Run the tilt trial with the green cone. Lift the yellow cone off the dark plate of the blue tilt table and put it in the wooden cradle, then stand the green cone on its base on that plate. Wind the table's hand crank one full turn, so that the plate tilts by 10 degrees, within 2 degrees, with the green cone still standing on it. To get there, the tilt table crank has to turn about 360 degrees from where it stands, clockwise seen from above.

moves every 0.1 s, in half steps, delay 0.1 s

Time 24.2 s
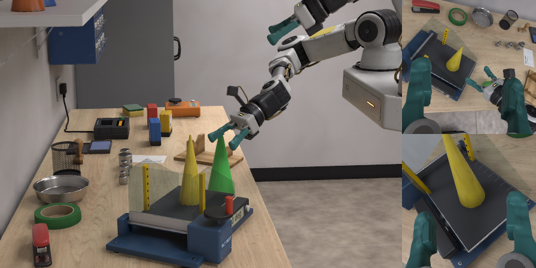C516 R509618639427545448442500582072e570576740 L537548613419556517513490599072e624518669

R472538464482500525500
R479528478487500519500
R489516489493500512500e515530481
Re503508492
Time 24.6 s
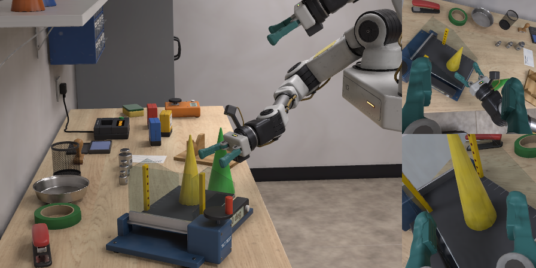C516 R503625633422527444442500582072e575594732 L537548613419556517514490599072e624518669

hold
R502500500
hold
hold
hold
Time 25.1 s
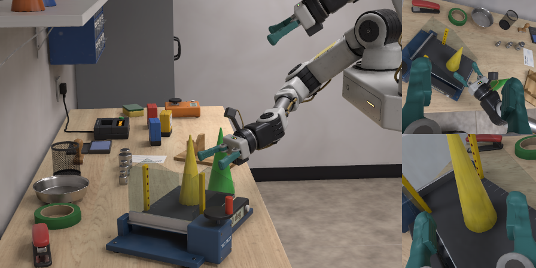C516 R503626632421526444442500582072e576595731 L537548613419556517514490599072e624517669

hold
R504496498
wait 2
R500500498500500500497
R494502496
R489504491e485492489
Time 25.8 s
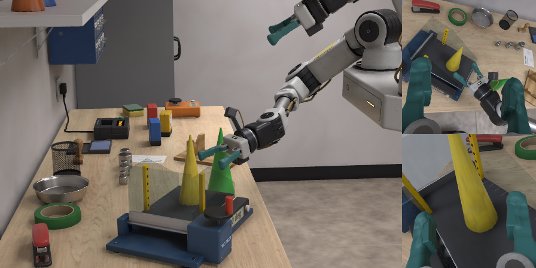C516 R503626632421526444442500582072e576595731 L537548613419556517514490599072e624517669

R493504491e478480492
Re474470496
R498500496500500500497e476470496
R481506485e475484478
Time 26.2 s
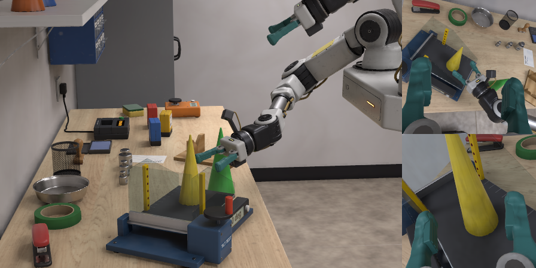C516 R501627631421526444442500582069e572592729 L537548613419556517514490599072e624517669

R464516471e471490458
R454522465e464482445
R454518467e464476445
R468512476e473480456
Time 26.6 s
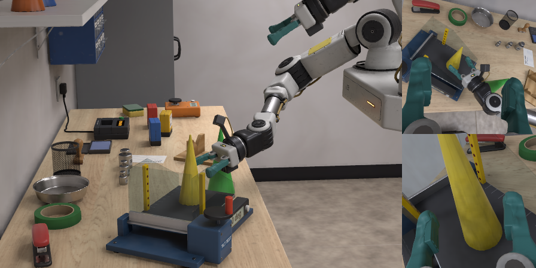C516 R495630626421526444442500582066e566588722 L537548613419556517513490599072e624517669

R481508485e484488471
R492502493e493494485
Re498498494
hold
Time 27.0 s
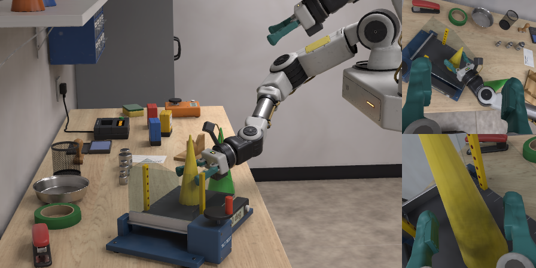C516 R490632623421526444442500582066e562586715 L537548612419556517514490599072e624518669

R502500500500500500460
R502500498500500500460
R502498498500500500460
hold
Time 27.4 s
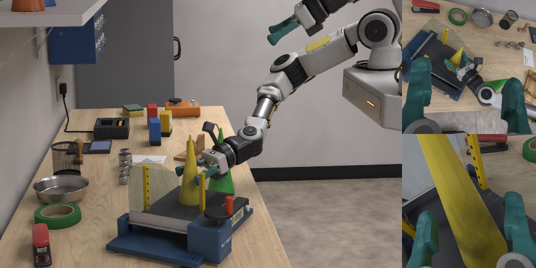C516 R489632623421526444442500582066e562586715 L537548613419556517514490599072e624517669

R504498500500500500460 L504498500
R504498500500500500464
hold
hold
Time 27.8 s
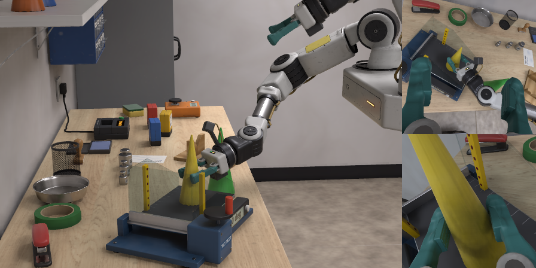C516 R490632623421526444442500582034e562586715 L537548613419556517514490599072e624517669

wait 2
R502488500
R502474502
R505452510500502494500
R509434519501506488500
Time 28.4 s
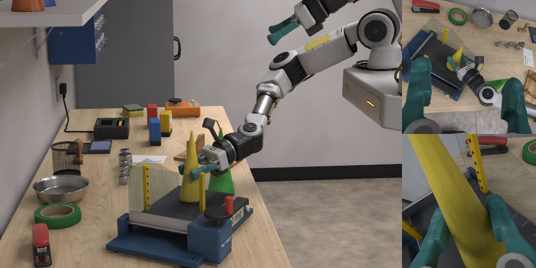C516 R490629623421527444442500582034e562584716 L537548613419556517514490599072e624517669

R514416529501510482500
R519404537500514476500
R523400546500514470500
R522404552502516468500
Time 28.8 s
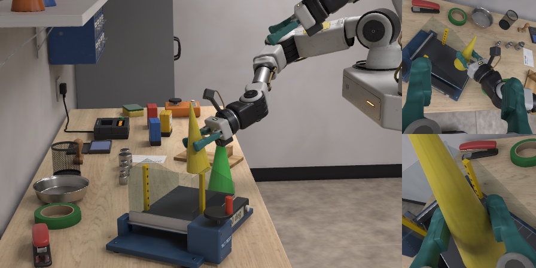C516 R493612630422538450450508586034e559569724 L537548613419556517514490599072e624517669

R522418564502516466500
R519434578502516466500
R515450593502516468500
R513464603502516468500
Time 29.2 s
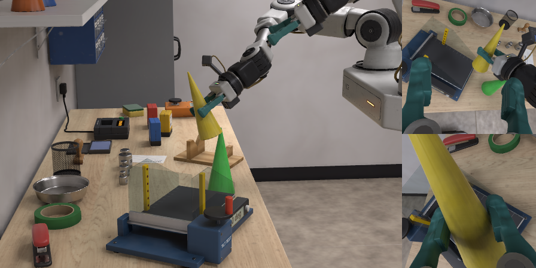C516 R496596644427555459462517591034e562547733 L537548613419556517514490599072e624517669

R512478611502516466500
R510486615500516466500
R510498615500518468500
R510508615502518466500
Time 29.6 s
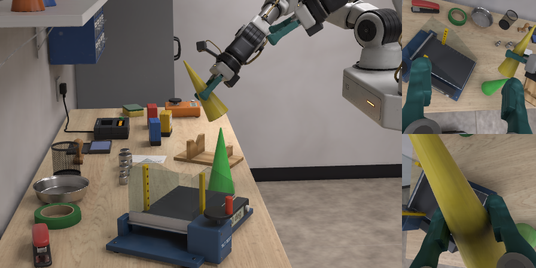C516 R498593667437571467478524595034e573531743 L537548613419556517514490599072e624517669

R512520613502516466500
R510530611502516466500
R510542607500516468500
R511552605500518468500e518540531
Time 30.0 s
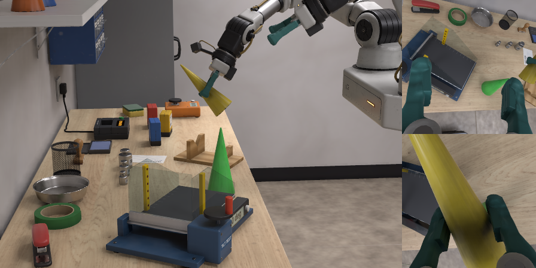C516 R500598690452584475495526597034e582527749 L537548613419556517514490599072e624517669

R513556603502518468500
R513558603502516468500
R513558599502516468500
R513558599502516468500
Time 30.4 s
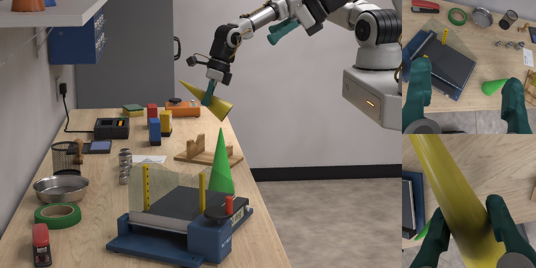C516 R502610712470593480511525596034e585535755 L537547613419556517514490599072e624517669

R511556599502516468500
R511556599502516468500
R511560593504518468500
R512564583504518468500
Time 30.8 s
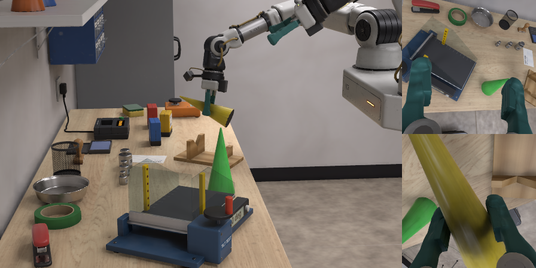C516 R504622732490598482527520594034e583544756 L537548613419556517514490599072e624517669

R511570565504516470500
R509574547502516470500
R506576528504514474500
R505574514503510480500
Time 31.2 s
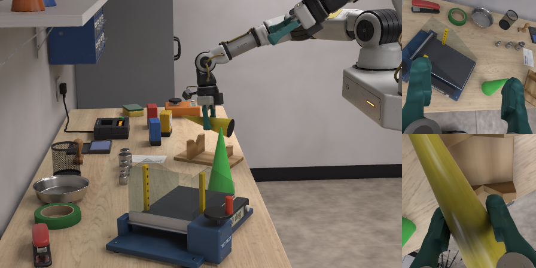C516 R506637745510598483542512590034e576555751 L537547613419556517514490599072e624517669

R504564506503506488500
R504550502
R502530500
R502518498502500500500
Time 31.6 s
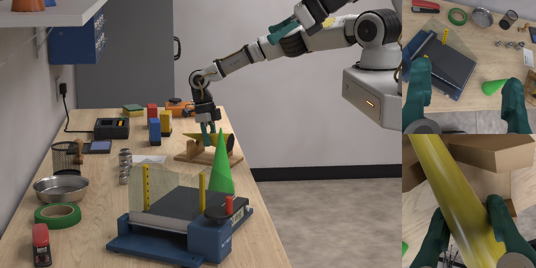C516 R507650747517597483546508589034e570566743 L537548613419556517514490599072e624517669

hold
hold
hold
R502498498
hold
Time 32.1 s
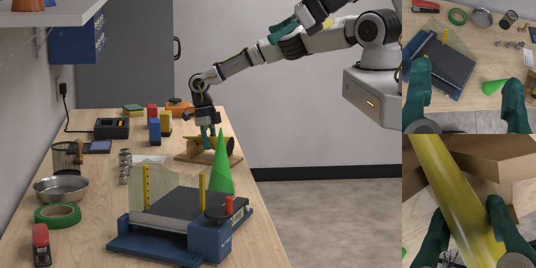C516 R506651747517597484546507589034e569568742 L537548613419556517514490599072e624517669

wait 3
R502496496
hold
hold
R502496498
hold
hold
R502498498
R504502498
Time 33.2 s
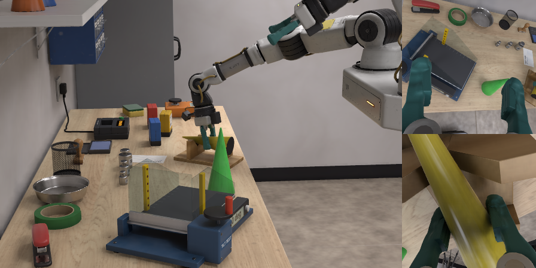C516 R506651746517597484546507589034e569568742 L537548613419556517514490599072e624517669

R504506496
R502508498
R502496498
hold
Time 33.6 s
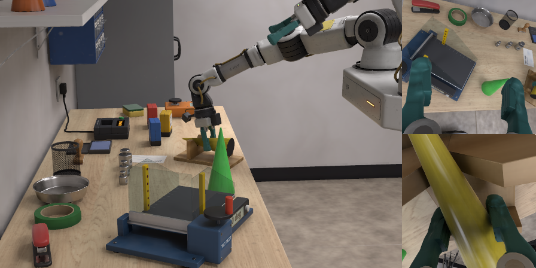C516 R506652746517597484546507589034e568569741 L537548613419556517514490599072e624517669

hold
hold
hold
hold
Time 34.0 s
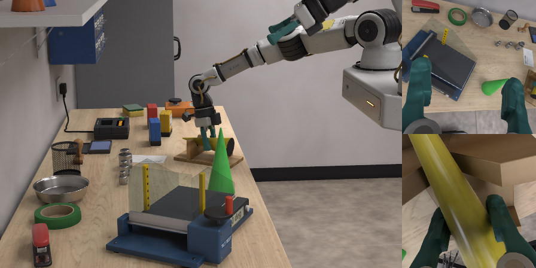C516 R506652746517597484546507589034e569568742 L537548613419556517514490599072e624517669

R502496498500500500525
hold
hold
hold
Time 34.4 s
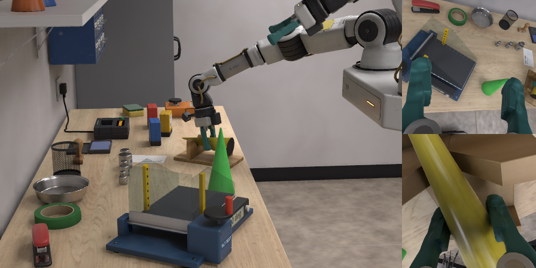C516 R506652746517597484546507589034e569568742 L537548613419556517514490599072e624517669

hold
hold
hold
hold
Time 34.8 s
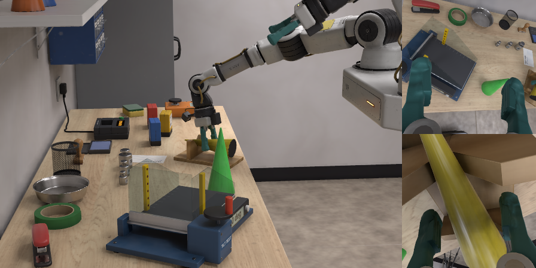C516 R506652746517597484546507589059e569568742 L537548613419556517514490599072e624517669

R502488500 L500506504500502498500
R500476500 L497518514498504496500
R498458502502500502503 L494534530496506494500
R498442504504500506505 L491550545495508492497
R502426506507502511500 L486566557493510487500
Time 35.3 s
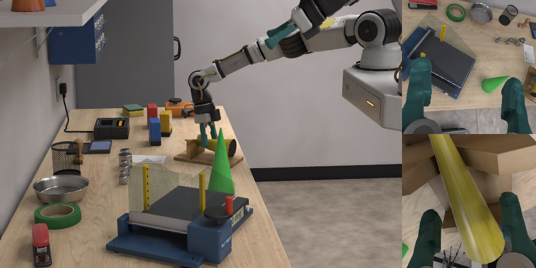C516 R506648747516597484546507589059e569565743 L536551616421558518516491598072e625518669

R506418504509502517506 L483576567491514485500
R512420503512502525500 L483578569491514485500
R518424501516502531503 L483578569491514485496
R528430498518502531500 L485578569491514485500
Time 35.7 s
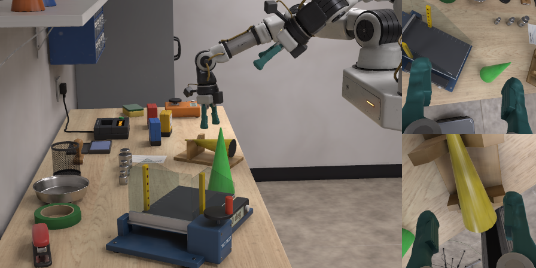C516 R506633748504600491546506589066e577551753 L532566630428567521523495597072e626523672

R536432497520502533500 L483578569493514485500
R544436495520502533500 L483578569493514485500
R548442495518502533500 L481578569491514483500
R546448495516502529500 L481578571491516483500
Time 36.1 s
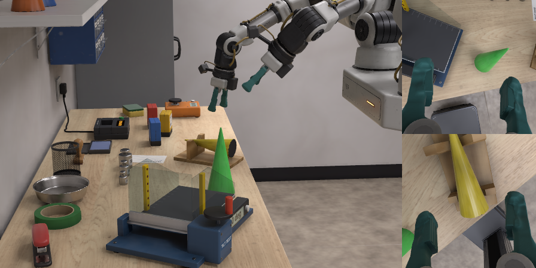C516 R513619748480598505546504589069e592532758 L528583644438575523532498595068e624528674

R540456495512502525500 L481578571491516485497
R528468494509502519500 L483580569493514485500e470520504
R518480495505500512500 L483578567493512485500e464506497
R510490497504500506500 L484570561493512487500e460496493
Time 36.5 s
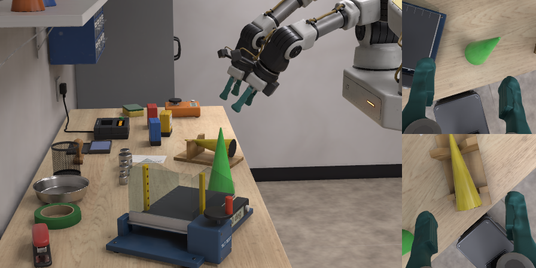C516 R521610748463592515546504589069e603518756 L524599659449583524542500591065e619534676

L486558553493512489500e464502493
L491540539495508492500e470502494
L496524524498506494500e480504497
L499508510e490498497
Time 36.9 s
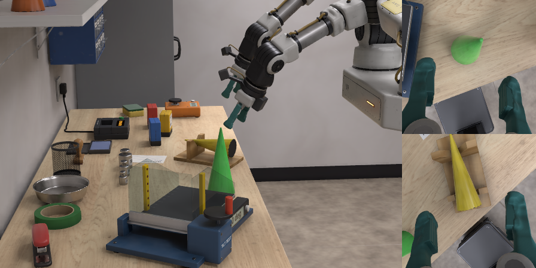C516 R521609748461590516546504589069e604517755 L520612670458588523548500588065e612534675

hold
L502498498
hold
hold
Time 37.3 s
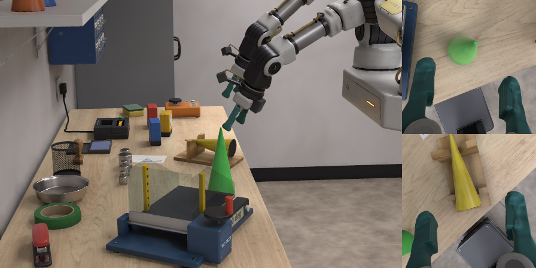C516 R522609747461590516546504589069e604517755 L520614672460588524550499587065e610534674

hold
hold
L504496496
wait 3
L498506500500500500497
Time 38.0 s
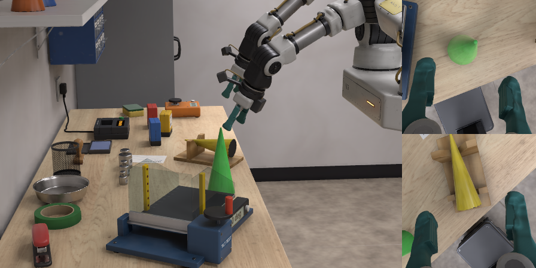C516 R522609747461590516546504589069e604517755 L520613672460588524550499587065e610534674

L494516502500500500494
L488530505e478508496
L483542509500500502495e468510494
L479548511
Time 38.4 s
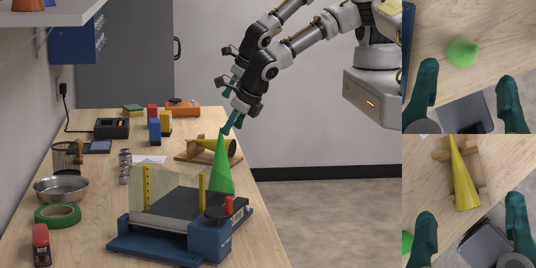C516 R522609748461590516546504589069e604517755 L518618673460588523550500587056e608535674

L477550512
L477550512
L481548511500500500500
L487536507
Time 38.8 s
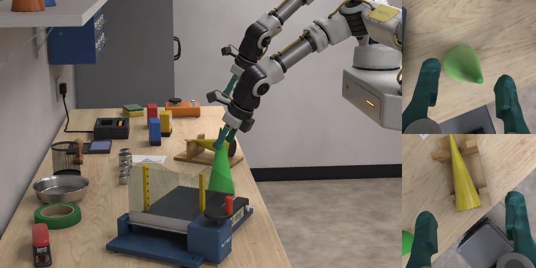C516 R522609748461590516546504589069e604517755 L513629676460588523550500587056e601542673

L492522503
L498510500
hold
L502498498
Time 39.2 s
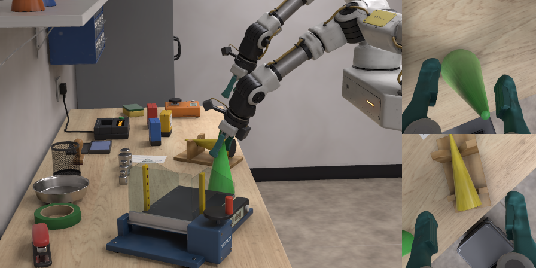C516 R522609747461590516546504589069e604517755 L511633677460588523550500587056e598546673

L502498498500500500460
L502498498500500500460
L502498498500500500460
hold
L502498498500500500460
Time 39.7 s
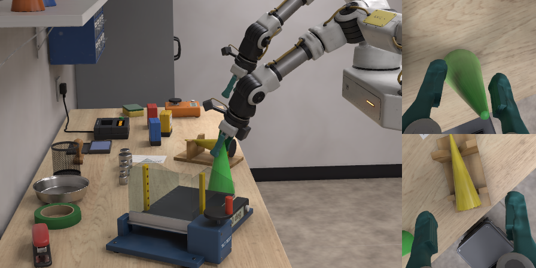C516 R522609748461590516546504589069e604517755 L511633677460589523550500587032e598546673

L502498498500500500490
L502498498500500500490
L502498498502500500490
hold
hold
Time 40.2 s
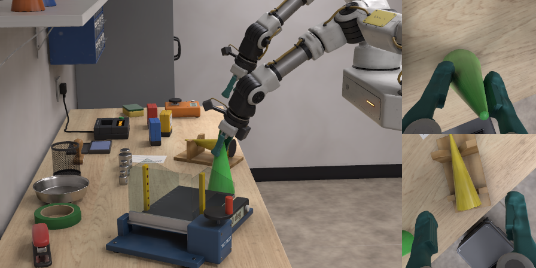C516 R522609748461590516546504589069e604517755 L511633677460589523550500587030e598546673

hold
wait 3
L502488498500498500500
L502474496500494500500
L499452488500490502500
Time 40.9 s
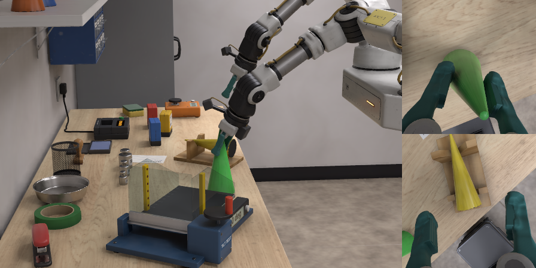C516 R522609748461590516546504589069e604517755 L511632677460589523549500587030e598546673

L496436476500488502500
L487424455500484500500
L480424436500482500500
L474434416500482500500
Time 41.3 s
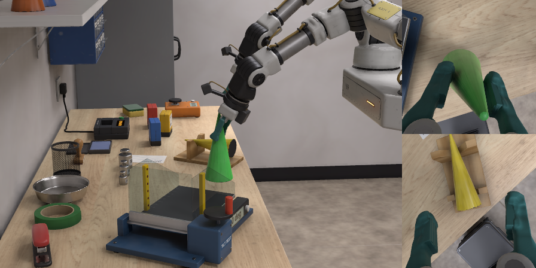C516 R522609748461590516546504589069e604517755 L509619671457588519540500592030e600538672

L471448404500480500500e475482482
L467464395500480500500e463494479
R502496498 L464480393500480500500
L461496395500480500500
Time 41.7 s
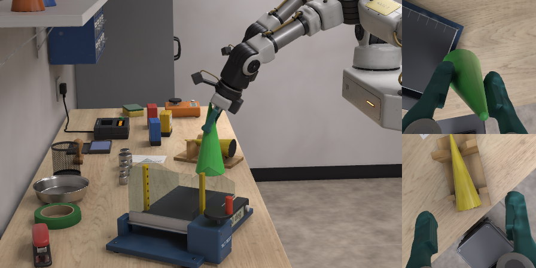C516 R522609747461590516546504589069e604517755 L502610652455588513528500596030e596534668

L461508401500480500500
L464518409500482502500
L469526424500486502500
L478528442500490502500
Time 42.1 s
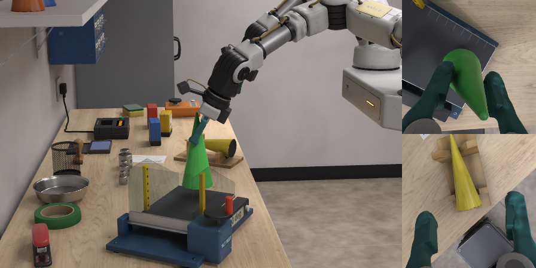C516 R521609747461590516546504589069e604517755 L494613632454588507515500599030e584536662

L487528461500494500500
L494522477
L499516490
hold
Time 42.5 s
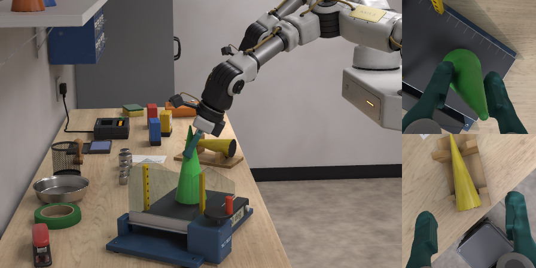C516 R521609747461590516546504589069e604516755 L491618625454589505511500599030e578541657

hold
L504498498
L504498498500498500500
hold
L502498498
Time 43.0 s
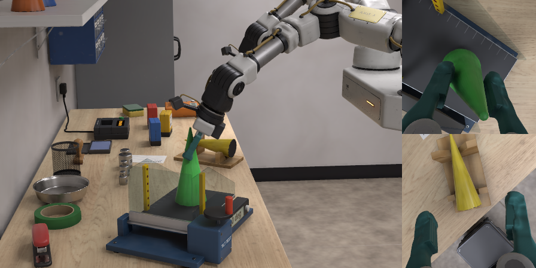C516 R522609747461590516546504589069e604517755 L491619625454588505511500599030e578541657

hold
L502500498
L502504498
L502506498
L502508498
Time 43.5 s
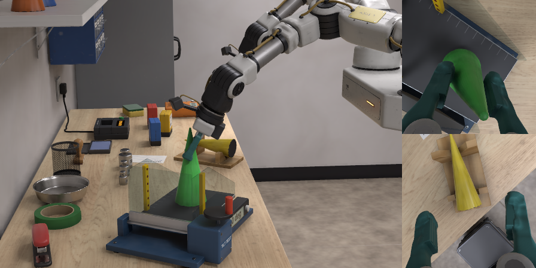C516 R522609747461590516546504589069e604517755 L491620625454589505510500599030e578541657

L502498498
hold
hold
hold
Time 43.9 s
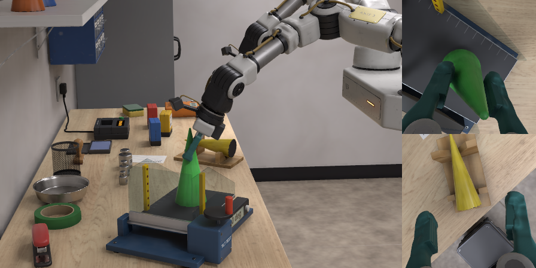C516 R522609747461590516546504589069e604517755 L491620625454588505510500599030e578542657

hold
hold
L504498496500500500525
hold
hold
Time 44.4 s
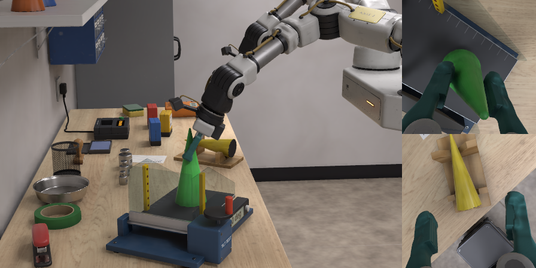C516 R522609748461590516546504589069e604517755 L491620625454588505510500599030e578541657

hold
hold
hold
hold
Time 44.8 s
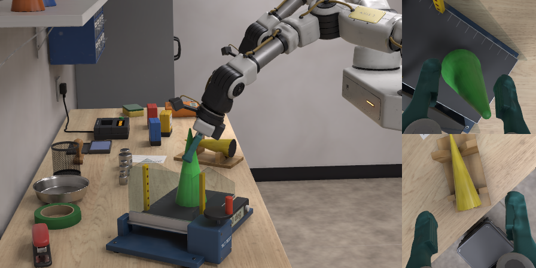C516 R522609747461590516546504589069e604517755 L491620625454588505510500599055e578541657

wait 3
L506490498
L512478497
L522460496
L532446494500500500493
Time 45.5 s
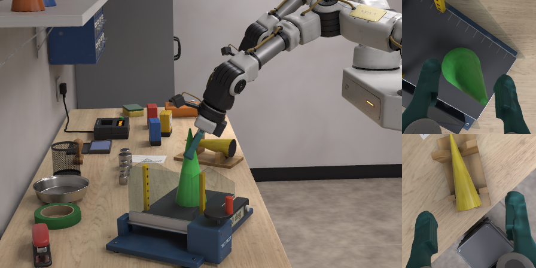C516 R521609747461590516546504589069e604517755 L492617625454588505510500599055e579540658

L541436485
L546438469500496500474
L550454447500492498500
L551478427500490496460
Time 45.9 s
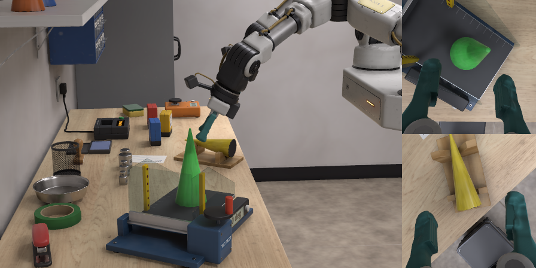C516 R522609748461590516546504589069e604517755 L500605621453588504509500600049e584531660

L550504413500488496471
L549524403500488496485e475506480
L547536399498486496500
L541542399498486496500
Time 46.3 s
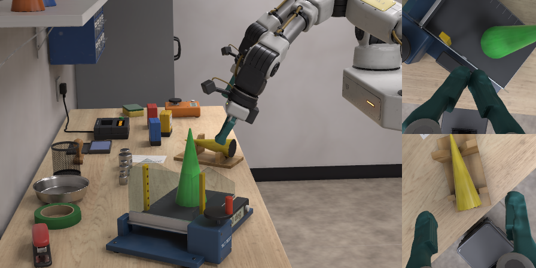C516 R521609747461590516546504589069e604517755 L510607604455589501501500600000e583528656

L528550410500486496500
L514558421500486498500
L498564442498490498500
L487564461498492498500
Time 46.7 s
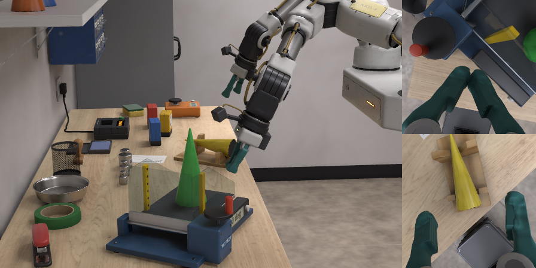C516 R522609747461590516546504589069e604517755 L514618586457590496491500600000e574533649

L487558479
L491548489
L496532498
L498518500
